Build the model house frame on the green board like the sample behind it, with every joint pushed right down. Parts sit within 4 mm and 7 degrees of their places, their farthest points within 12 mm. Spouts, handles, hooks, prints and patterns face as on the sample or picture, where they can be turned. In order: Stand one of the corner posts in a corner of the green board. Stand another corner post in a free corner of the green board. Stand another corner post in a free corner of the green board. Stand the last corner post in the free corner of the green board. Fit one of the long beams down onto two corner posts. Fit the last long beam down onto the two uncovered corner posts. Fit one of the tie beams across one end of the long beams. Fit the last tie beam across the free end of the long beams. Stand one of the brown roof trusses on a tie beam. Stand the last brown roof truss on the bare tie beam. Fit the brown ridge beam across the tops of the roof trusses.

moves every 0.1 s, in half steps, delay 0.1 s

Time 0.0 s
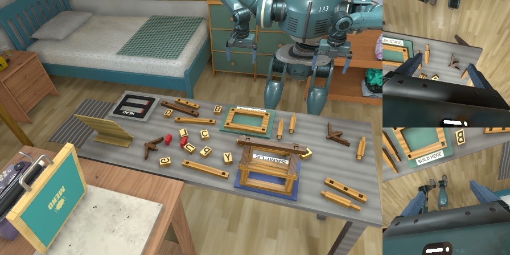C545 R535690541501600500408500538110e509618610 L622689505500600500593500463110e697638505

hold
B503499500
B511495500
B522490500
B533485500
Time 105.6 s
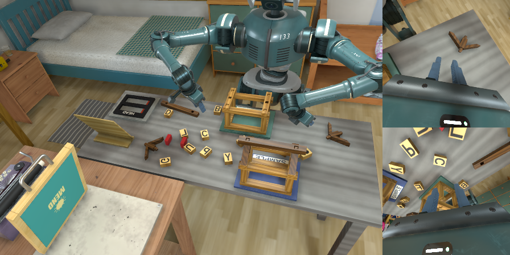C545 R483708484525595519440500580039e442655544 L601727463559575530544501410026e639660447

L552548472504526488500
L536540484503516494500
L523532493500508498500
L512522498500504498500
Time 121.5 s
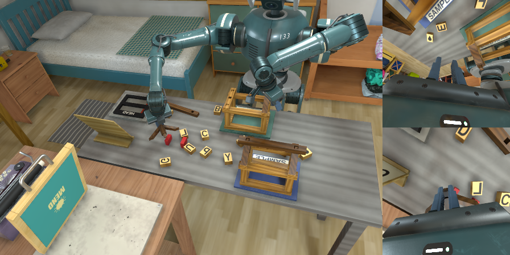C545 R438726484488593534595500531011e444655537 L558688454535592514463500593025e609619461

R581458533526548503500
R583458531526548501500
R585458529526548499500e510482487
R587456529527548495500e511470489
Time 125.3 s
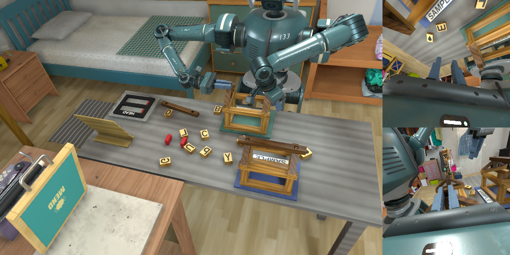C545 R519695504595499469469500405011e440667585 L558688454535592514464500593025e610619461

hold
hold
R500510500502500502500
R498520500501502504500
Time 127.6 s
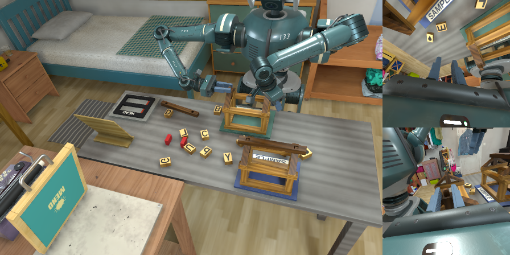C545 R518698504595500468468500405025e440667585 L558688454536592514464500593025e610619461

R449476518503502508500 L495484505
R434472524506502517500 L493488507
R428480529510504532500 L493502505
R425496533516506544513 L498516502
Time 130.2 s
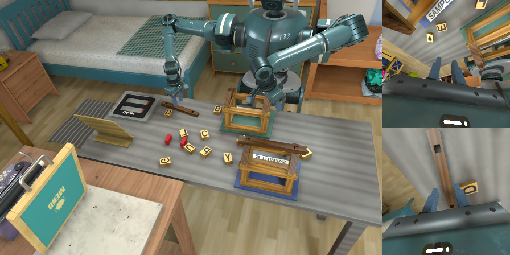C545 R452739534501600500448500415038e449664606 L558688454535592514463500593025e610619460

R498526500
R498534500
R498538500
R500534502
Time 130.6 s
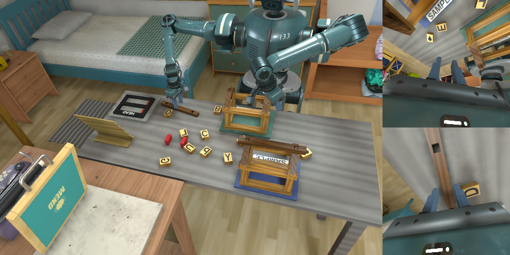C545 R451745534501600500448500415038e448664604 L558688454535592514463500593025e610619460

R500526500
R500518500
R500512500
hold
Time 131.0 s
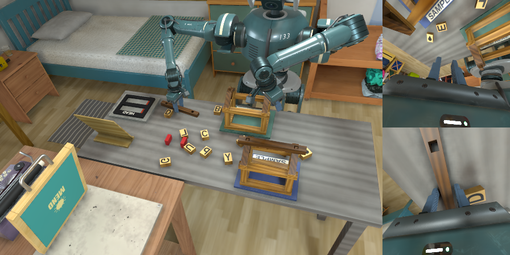C545 R451750534501600499447500415038e447664602 L558688454535592514464500593025e610619460

R500502500
hold
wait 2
R500500500500500500462
hold
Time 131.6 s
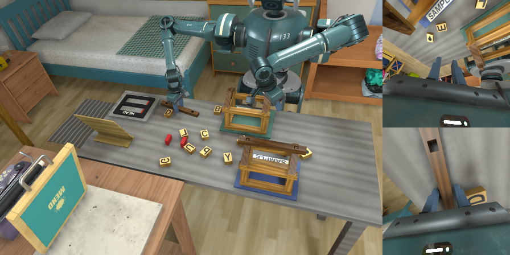C545 R451751534501600499447500415038e447664602 L558688454535592514463500593025e610619460

hold
hold
hold
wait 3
R502484500500498500500
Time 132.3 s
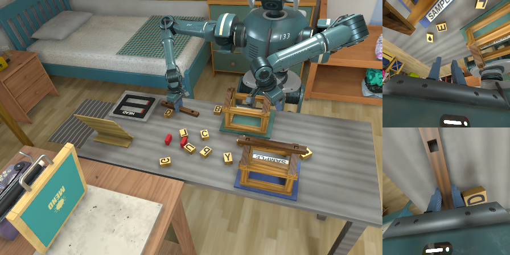C545 R451751534501600499447500415024e447664602 L558688454535592514463500593025e610619460

R504466499500494500500
R513446494500484500500
R526434489500474500500
R536428484500460500500
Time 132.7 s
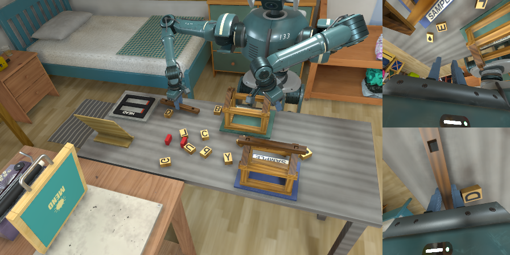C545 R453742533501600499455500411024e448663604 L558688454535592514463500593025e610619460

R543428479502450500500
R542434473502446500500
R539442467500444500500
R535448462500444498500
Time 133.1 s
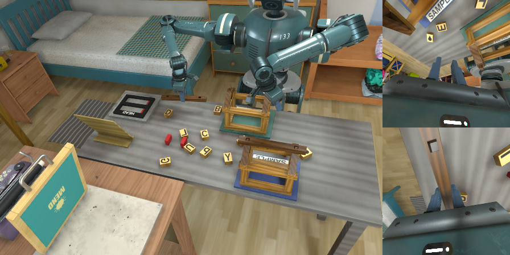C545 R462727528500600500491500400024e446664600 L558688454535592514463500593025e610619460

R533452460500444498500
R533454460500444500500
R537456460500444500500
R543458461500444500500
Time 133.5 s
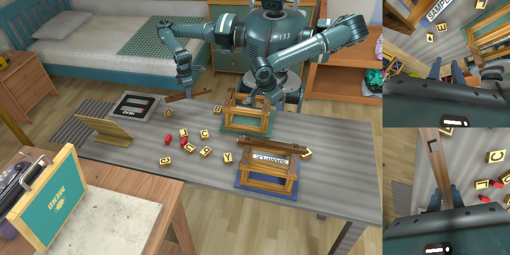C545 R470717520500600500534500406024e441664587 L558688454536592514464500593025e610619460

R547458464498444500500e484488433 Le500500500
R552460468498446498500e490482434
R554462471500446498500
R558464473500444500500
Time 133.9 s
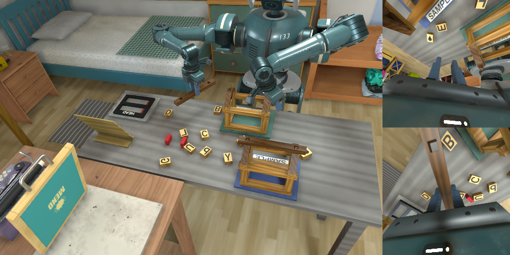C545 R480708512500600500570500428024e438661572 L558688454535592514464500593025e610619460

R559464477500444500500
R561464482500444500500
R562464486500444498500
R562466490500444498500e513474433
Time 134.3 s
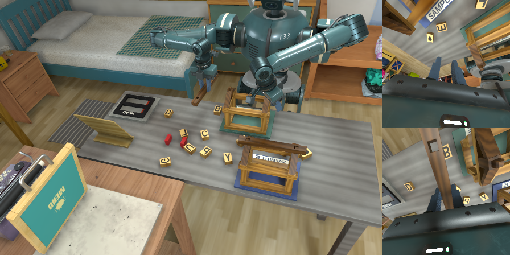C545 R493700508500600500593500464024e439657556 L558688454536592514464500593025e610619460

R562468492500444500500e514470435
R561472498500444500500
R558474501500444498500
R556474503500444498500
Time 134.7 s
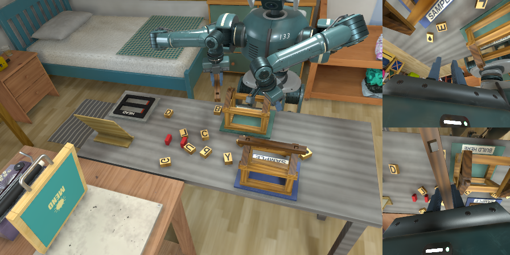C545 R507693507500600500600500507024e443652541 L558688454536592514464500593025e610619460

R554476501500444498500
R551482492500444500500
R550486484500444500500
R551490480500444500500
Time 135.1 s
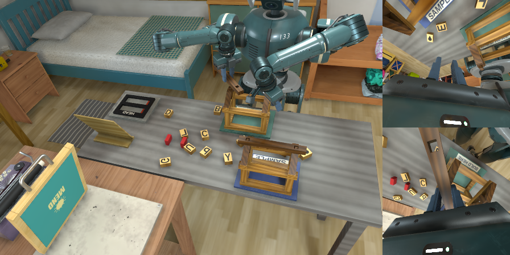C545 R518689506500600500588500548024e450649528 L558688454536592514464500593025e610619460

R551496478500446498500
R549504478500446498500
R549510480500444500500e539502451
R545514482500450500500
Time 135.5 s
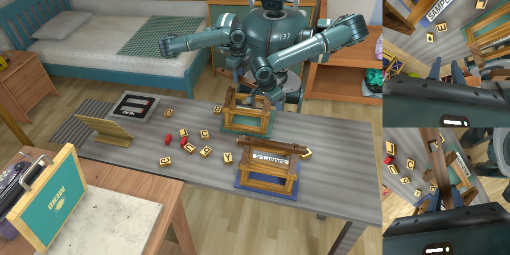C545 R529688501501600501560499580024e458649515 L558688454536592514464500593025e610619460

R536516484500460500500
R526520489500470500500
R517522492498480500500 L500500500
R508518497500490498500
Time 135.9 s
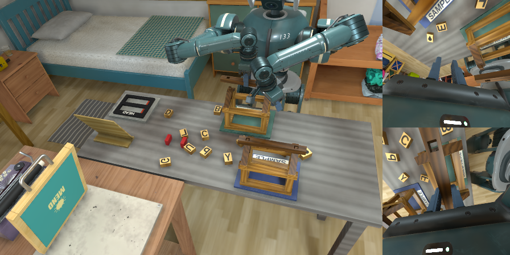C545 R536692498500600501535499594024e464652509 L558688454535592514464500593025e610619460

R504512499500496500500
R500506500
R500502500
hold
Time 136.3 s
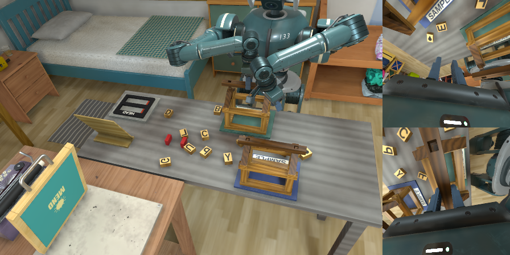C545 R537695498500600501532499595024e464653509 L558688454535592514463500593025e610619460

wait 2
R500504500500500498500
R500510498
R498512498
R498512500
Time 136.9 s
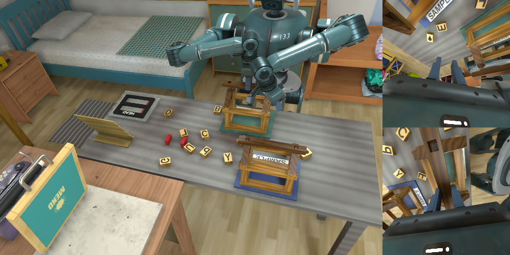C545 R537696498501600501532499595024e463654509 L558688454535592514463500593025e610619460

R500512500
R500512500
hold
hold
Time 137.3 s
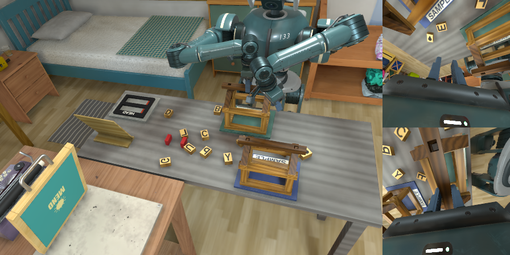C545 R537698498501600501532499595024e463655509 L558688454535592514463500593025e610619460

R500502500
hold
R500504500
R500510500
R500520500
R500526502
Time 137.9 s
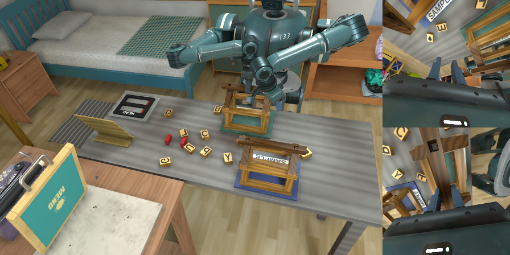C545 R537699498501600501532499595024e463656509 L558688454535592514463500593025e610619460

R498528502
R498528502502500500500
R498534502
R498536502
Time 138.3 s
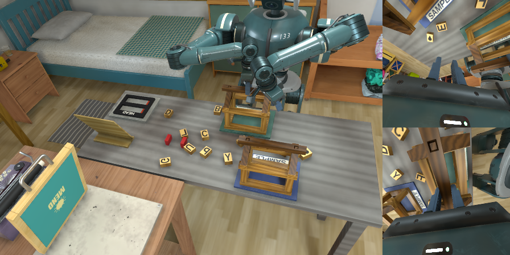C545 R537701498501600500532500595024e463657509 L558688454535593514463500593025e610619460

hold
hold
hold
R498520500502500500500
R498506500502500498514
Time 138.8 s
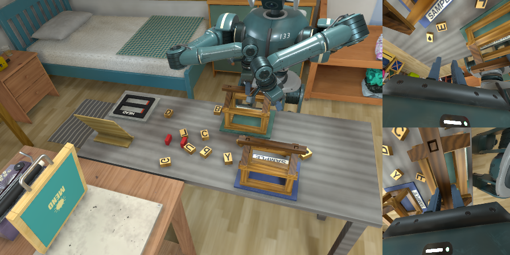C545 R537701498501600500532500595024e463657509 L558688454535592514464500593025e610620460

R498504498
hold
R500502500
hold
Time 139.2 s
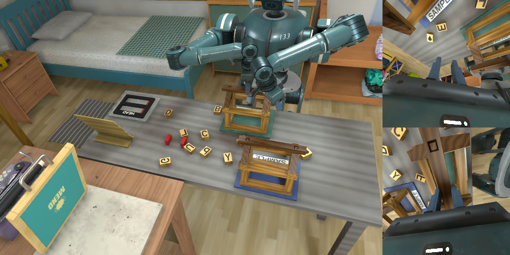C545 R537701498501600501533499595024e463658509 L558688454535592514464500593025e610619460

hold
hold
hold
hold
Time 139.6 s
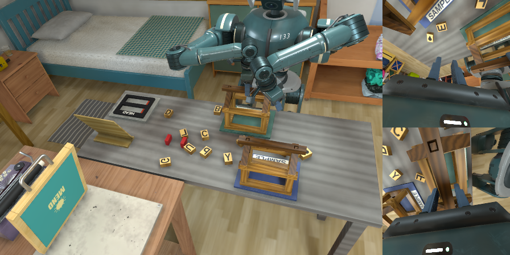C545 R537702498502600501532498595038e463658509 L558688454535592514463500593025e610619460

hold
R500488500
R498472500
R492454501
R484444502500500500540e488466517
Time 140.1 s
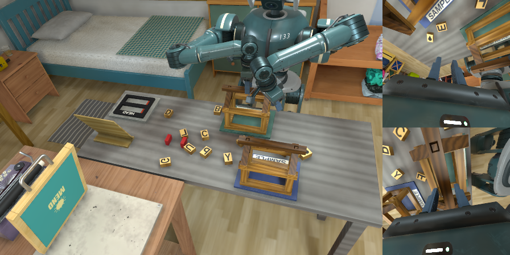C545 R536696498502600501532499595038e463655510 L558688454535592514463500593025e610619460

R459446505500500500540e470452543
R436452508500500500540e454460563
R422462510500500500532e446482572
R420474510e450486578
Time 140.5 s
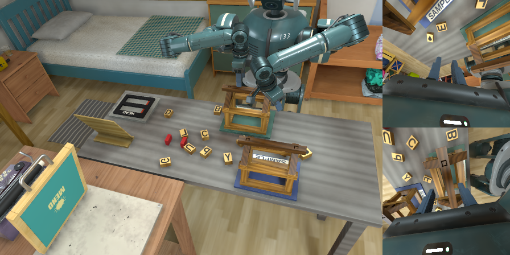C545 R524685499502600501532499595066e454647522 L558688454535592514463500593025e610619460

R427490507e456496573
R439502506e464510560
R453506506
R465504504
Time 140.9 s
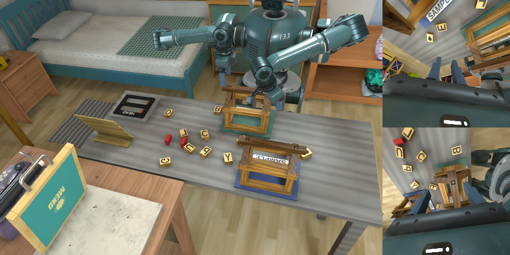C545 R510685501502600501532499595080e446648535 L558688454535592514463500593025e610619460

R480500501
R490498501
R496498501
hold
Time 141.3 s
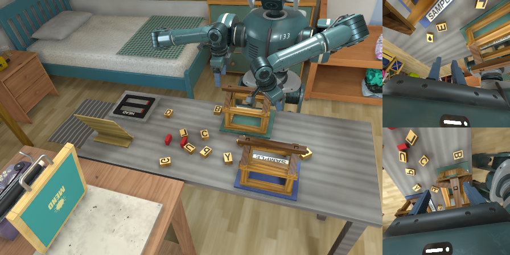C545 R507684501501600501532499595080e444649538 L558688454535592514463500593025e610619460

hold
hold
hold
hold
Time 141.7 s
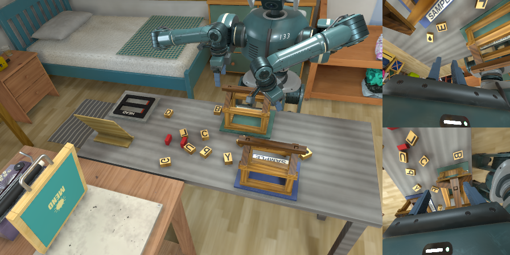C545 R507684501501600501532499595080e444649538 L558688454535592514463500593025e610619460

hold
hold
hold
hold
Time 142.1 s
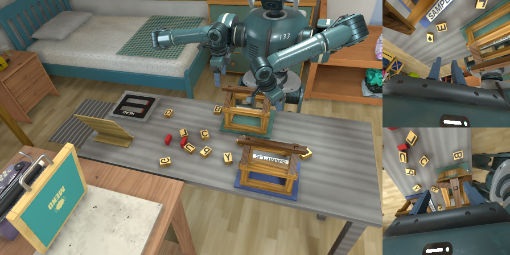C545 R507684501501600501532499595080e445649538 L558688454535592514463500593025e610619460

done
